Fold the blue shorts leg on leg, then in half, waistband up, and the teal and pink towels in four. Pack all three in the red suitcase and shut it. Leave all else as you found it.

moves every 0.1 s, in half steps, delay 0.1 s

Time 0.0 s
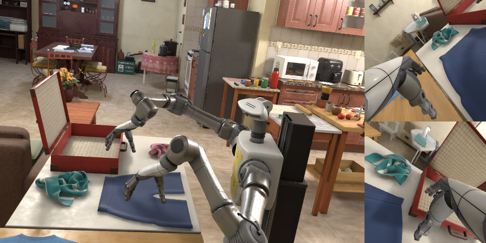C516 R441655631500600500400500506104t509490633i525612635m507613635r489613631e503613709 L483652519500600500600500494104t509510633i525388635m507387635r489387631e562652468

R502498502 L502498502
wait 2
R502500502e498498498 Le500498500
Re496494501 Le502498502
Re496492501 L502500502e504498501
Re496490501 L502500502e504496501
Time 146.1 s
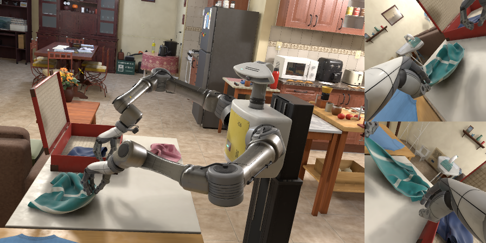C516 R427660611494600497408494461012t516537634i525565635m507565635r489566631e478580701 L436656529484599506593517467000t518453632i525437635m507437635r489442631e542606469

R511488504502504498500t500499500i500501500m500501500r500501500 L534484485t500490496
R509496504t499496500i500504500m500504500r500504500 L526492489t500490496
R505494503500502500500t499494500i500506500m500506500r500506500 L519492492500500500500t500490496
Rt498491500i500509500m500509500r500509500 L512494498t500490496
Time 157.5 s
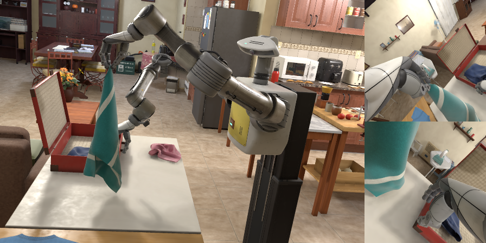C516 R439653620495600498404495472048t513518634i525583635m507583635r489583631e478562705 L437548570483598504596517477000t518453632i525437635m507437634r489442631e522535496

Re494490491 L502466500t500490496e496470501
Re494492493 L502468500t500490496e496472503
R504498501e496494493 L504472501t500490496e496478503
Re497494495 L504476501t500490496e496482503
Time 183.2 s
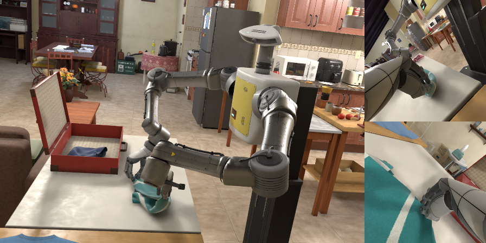C516 R462683619498600500409498459001t518546631i525563635m507564635r489559631e476581699 L499655531505595530488530405000t518453632i525437635m507438634r489442631e567592462

R509440516499504504500t500508497 L495468513495476497500t500490496
R509436516t500508497 L490464510495474497500t500490496
R508436517498502502500t500508497 L490464510497474496500t500490496
R508438517498502502500t500508497 L489464508499474496500t500490496
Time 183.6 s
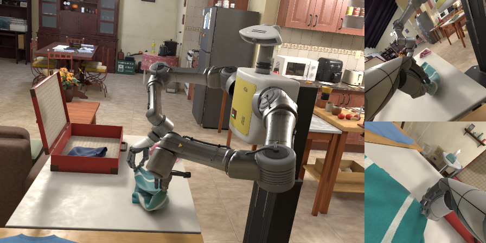C516 R464671622495600498408495460001t518546631i525563635m507564635r489559631e477573704 L496648533502596527506527404000t518453632i525437635m507438634r489442631e570587460

R508438517499502504500t500508497 L487462509499474496500t500490496
R508436519t500508497e508450517 L487460507499476496500t500490496e505466493
R508436519500502502500t500508497 L487458507499476496500t500490496
R508436517500504502500t500508497 L487458507499476496500t500490496
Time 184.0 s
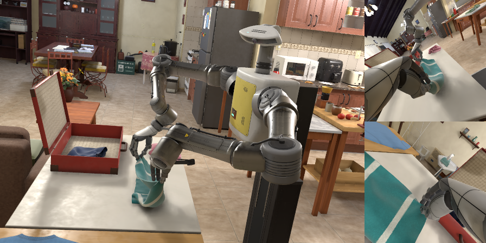C516 R465657625493600498408492462001t518546631i525563635m507564635r489559631e479564709 L493640534501596527525526407000t518453632i525438635m507438634r489442631e572580459

R508438517t500508497 L487458507499476496500t500490496
R508438519500502500500t500508497 L487456507500476498500t500490496
R508436519500504502500t500508497 L487454507500476498500t500490496
R506436519t500508497 L487454509499476496500t500490496
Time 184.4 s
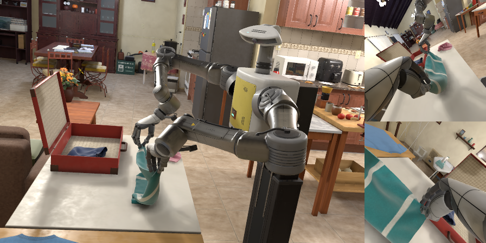C516 R466644629492600498407491464001t518546631i525563635m507564635r489559631e483554714 L490631535499597526542524413000t518453632i525438635m507438634r489442631e574573457

R506436517498502500500t500508497 L487454507499476496500t500490496
R506438517498502500500t500508497 L489454506501474496500t500490496
R506438517498504500500t500508497e526454519 L489454508501474496500t500490496
R508436517t500508497 L489454508499474494500t500490496
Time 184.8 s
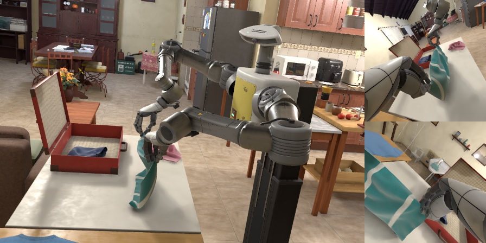C516 R467630632490599497407490466001t518546631i525563635m507564635r489559631e488544720 L487621536498597526559522422000t518453632i525438635m507438634r489442631e575567457

R506436517500504500500t500508497 L491454508499472494500t500490496
R504436518498504502500t500508497 L491452508501470496500t500490496
R505436515498504502500t500508497 L493450507503470495500t500490496
R505438515498504500500t500508497 L494450509503468495500t500490496
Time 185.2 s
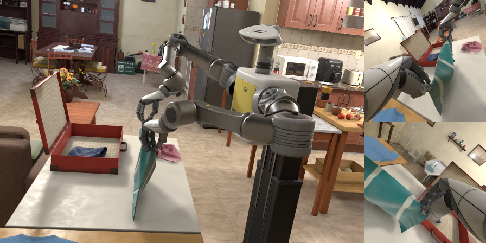C516 R468617636489599496406488469001t518546631i525563635m507564635r489559631e495535726 L484611538497597525575519436000t518453632i525438635m507439634r489442631e575561457

R503438516498504500500t500508497 L493450507503468495500t500490496m500502500
R504438518498504500500t500508497 L491450508504468497500t500490496
R506438517496504501500t500508497 L493450507503468495500t500490496e492484502
R505440515t500508497 L496450509505468495500t500490496i498509497
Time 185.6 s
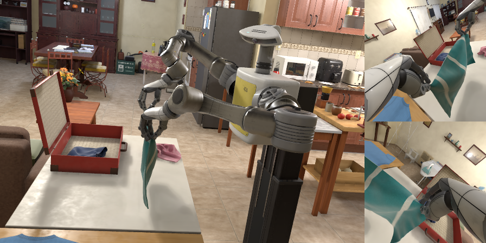C516 R469603639488599495405487472001t518546631i525563635m507564635r489559631e503529731 L482601539494596526588517456000t518453632i525438635m506441633r489442631e576559457

R503442516498502500500t500508497 L496450509505468495500t500490496r500501500
R503450514498504500500t500508497e528482515 L496458509504474497500t500490496
R502458510496504501500t500508497 L497466507504478497500t500490496m500501500
R501468506t500508497 L499474504504482497500t500490496
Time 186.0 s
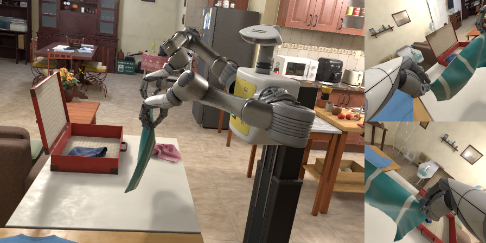C516 R469592642488599493404486474001t518546631i525563635m507564635r489559631e511526736 L481591541492596528596515477000t518453632i525438635m506441634r489443631e573556458

R503476505t500508497 L501480504502488498500t500490496
Rt500508497 L500488502500494500500t500489496i499509497
Rt500508497 Lt500489496
Rt500508497 Lt500489496i498510497
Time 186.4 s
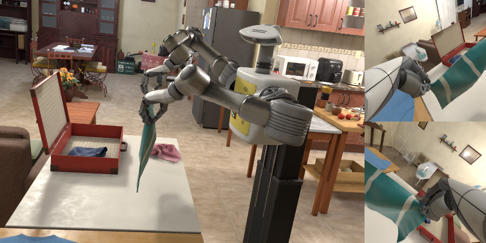C516 R469588643487599492404486475001t518546631i525563635m507564635r489559631e514524738 L480588541490595528598514485000t518453632i525438635m506442634r489443631e572554458

R502498500t500508497 Lt500489496r500501500
Rt500508497 Lt500489496m500501500
Rt500508497 L504498501t501489495i498511496
Rt500508497 Lt501488495r500501500
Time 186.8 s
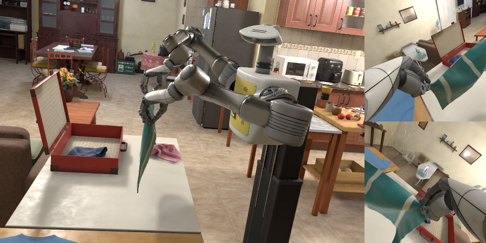C516 R469588643488599492404486475001t518546631i525563635m507564635r489559631e514524738 L480588541490595528598514485000t518452633i525438636m506442634r489444631e572555458

Rt500508497 Lt501488495m500501499
Rt500508497 Lt501488495
Rt500508497 Lt501488495
Rt500508497 Lt501488495
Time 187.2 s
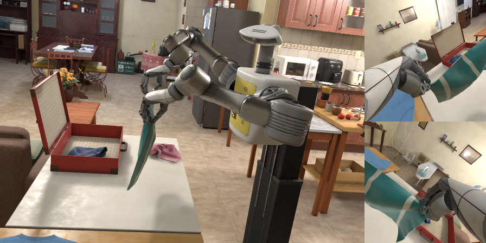C516 R469588643488599492404486475001t518546631i525563635m507564635r489559631e514524738 L480588541490595528598514485000t518452633i525438636m506443633r489445631e572555458

Rt500508497 Lt501488495
R502498502t500508497 Lt501488495
Rt500508497 Lt501488495
Rt500508497 Lt501488495
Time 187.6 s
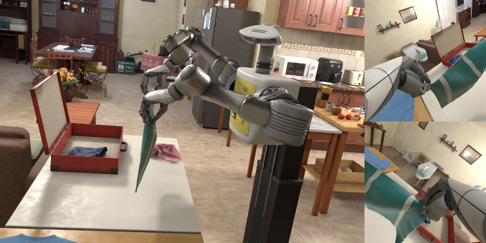C516 R469588643488599492404486475001t518546631i525563635m507564635r489559631e514524738 L480588541490595528598514485000t518452633i525438636m506443633r489445631e572555458

Rt500508497 Lt501488495
Rt500508497 Lt501488495
Rt500508497 Lt501488495
Rt500508497 Lt501488495
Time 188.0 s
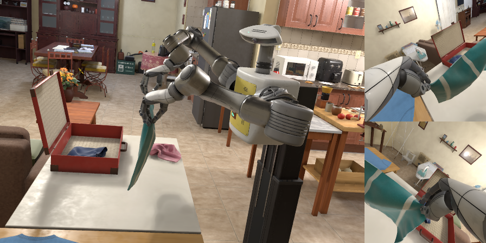C516 R469588643488599492404486475001t518546631i525563635m507564635r489559631e514524738 L480588541490595528598514485000t518452633i525438636m506443633r489445631e572555458

Rt500508497 Lt501488495
Rt500508497 Lt501488495
Rt500508497 Lt501488495
Rt500508497 Lt501488495
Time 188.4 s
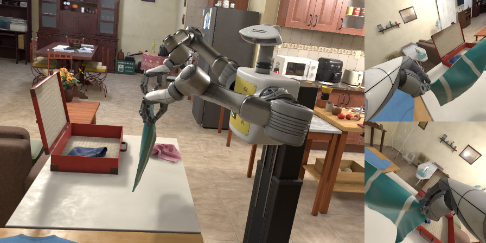C516 R469588643488599492404486475001t518546631i525563635m507564635r489559631e514524738 L480588541490595528598514485000t518452633i525438636m506443633r489445631e572555458

Rt500508497 Lt501488495
Rt500508497 Lt501488495
Rt500508497 Lt501488495
Rt500508497 Lt501488495
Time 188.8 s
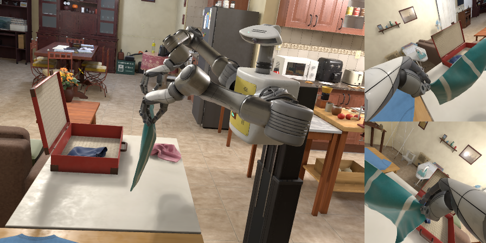C516 R469588643488599492404486475001t518546631i525563635m507564635r489559631e514524738 L480588541490595528598514485000t518452633i525438636m506443633r489445631e572555458

Rt500508497 Lt501488495
Rt500508497 Lt501488495
Rt500508497 Lt501488495
Rt500508497 Lt501488495
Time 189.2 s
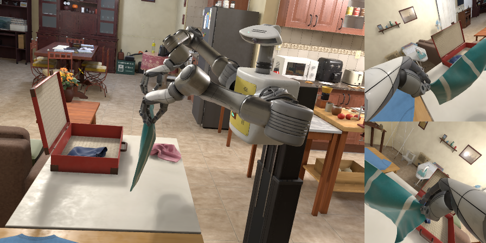C516 R469588643488599492404486475001t518546631i525563635m507564635r489559631e514524738 L480588541490595528598514485000t518452633i525438636m506443633r489445631e572555458

Rt500508497 Lt501488495
Rt500508497 Lt501488495
Rt500508497 Lt501488495
Rt500508497 Lt501488495
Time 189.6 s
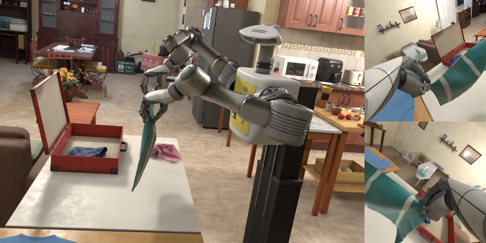C516 R469588643488599492404486475001t518546631i525563635m507564635r489559631e514524738 L480588541490595528598514485000t518452633i525438636m506443633r489445631e572555458

Rt500508497 Lt501488495
Rt500508497 Lt501488495
Rt500508497 Lt501488495
Rt500508497 Lt501488495
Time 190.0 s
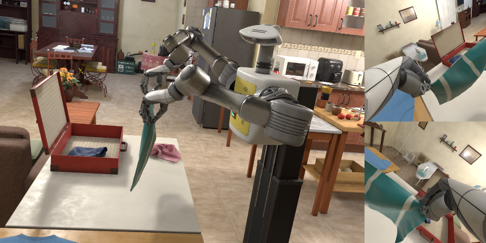C516 R469588643488599492404486475001t518546631i525563635m507564635r489559631e514524738 L480588541490595528598514485000t518452633i525438636m506443633r489445631e572555458

Rt500508497 Lt501488495
Rt500508497 Lt501488495
Rt500508497 Lt501488495
Rt500508497 Lt501488495 B494501500
Rt500508497 Lt501488495 B481502500
Rt500508497 Lt501488495 B465504500
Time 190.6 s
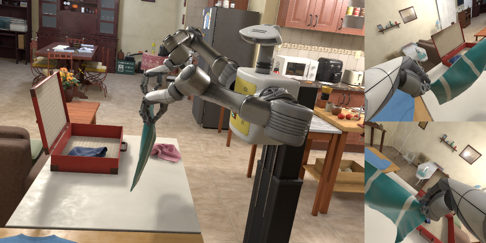C516 R469588643488599492404486475001t518546631i525563635m507564635r489559631e515524738 L481588541491595528598514485000t518452633i525438636m506443633r489445631e573554458

Rt500508497 Lt501488495 B454505500
Rt500508497 Lt501488495 B450505500
Rt500508497 Lt501488495 B455505500
Rt500508497 Lt501488495 B466504500
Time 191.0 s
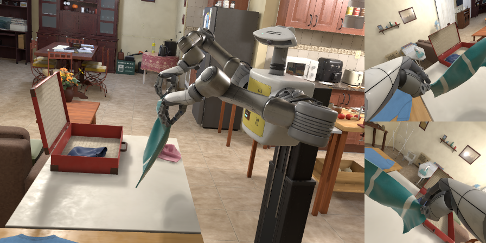C516 R489587645487599492404485475001t518546631i525563635m507564635r489559631e533524740 L500587544490595528598515484000t518452633i525438636m506443633r489445631e591554460

Rt500508497 Lt501488495 B482502500
Rt500508497 Lt501488495
Rt500508497 L490502502500500498500t501488495
Rt500508497 Lt501488495
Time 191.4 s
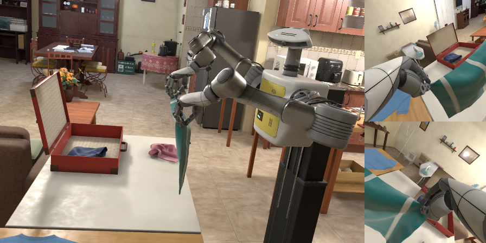C516 R497588645487599492404486475001t518546631i525562635m507564635r489559631e542525741 L509588544490595528598515485000t518452633i525438636m506443633r489445631e599555461

Rt500508497 Lt501488495
Rt500508497 Lt501488495
Rt500508497 Lt501488495
Rt500508497 Lt501488495
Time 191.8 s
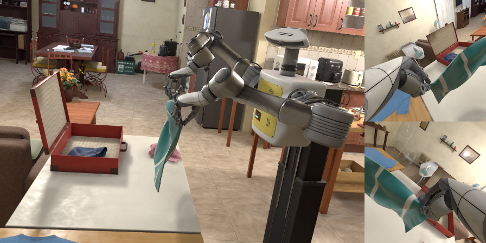C516 R497588646487599492404486475001t518546631i525563635m507564635r489559631e542524741 L508588545491596528598514485000t518452633i525438636m506443633r489445631e599554461

Rt500508497 L496502499t501488495
Rt500508497 Lt501488495
Rt500508497 Lt501488495
Rt500508497 Lt501488495
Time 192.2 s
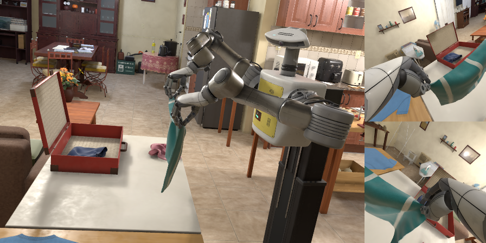C516 R496588646488599492404486475001t518546631i525563635m507564635r489559631e542525741 L508588544491596528598514485000t518452633i525438636m506443633r489445631e599555461

Rt500508497 Lt501488495
Rt500508497 Lt501488495
Rt500508497 Lt501488495
Rt500508497 Lt501488495
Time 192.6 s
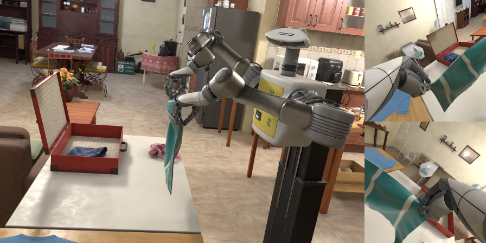C516 R497588646487599492404486475001t518546631i525563635m507564635r489559631e542524741 L508588544491596528598514485000t518452633i525438636m506443633r489445631e599554461

Rt500508497 Lt501488495
Rt500508497 Lt501488495
R502506502t500508497 L504504501t501488495
R502518502t500508497 L502512502t501488495
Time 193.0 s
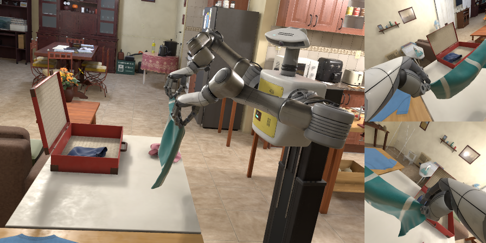C516 R497588646488599492404486475001t518546631i525563635m507564635r489559631e542524741 L508588544491596528598514485000t518452633i525438636m506443633r489445631e599554461

R503534504500500498500t500508497 L500522502500500498500t501488495
R501542504t500508497 L500528502t501488495
R501546504500500498500t500508497 L500534502500500498500t501488495
R501546504t500508497 L500534502t501488495
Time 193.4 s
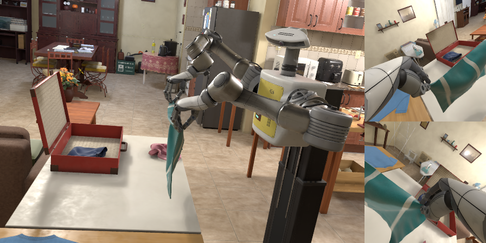C516 R497595646489599492404487475001t518546631i525563635m507564635r489559631e540527741 L508593545492596528598513485000t518452633i525438636m506443633r489445631e598557461

R501548504502500498500t500508497 L500534502498500498500t501488495
R501546504t500508497 L500536502t501488495
R498546502500502498500t500508497 L498538500500500498500t501488495
R498546502500502498500t500508497e479512488 L498540500499500496500t501488495
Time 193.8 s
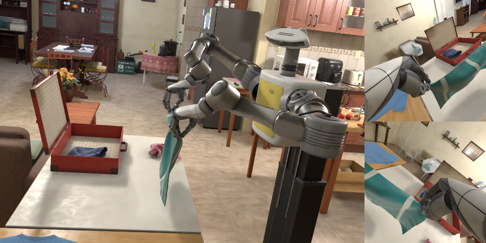C516 R496605647490599493404489475001t518546631i525562635m507564635r489559631e536531740 L507601545493596527598512484000t518452633i525438636m506443633r489445631e597562461

R498546500502500498500t500508497e477514486 L496538501t501488495
R496546501502500498500t500508497e475522489 L496538501500498498500t501488495
R490544502499502496500t500508497e477522488 L490540500500498498500t501488495
R482540502500504498500t500508497 L482540500499500496500t501488495
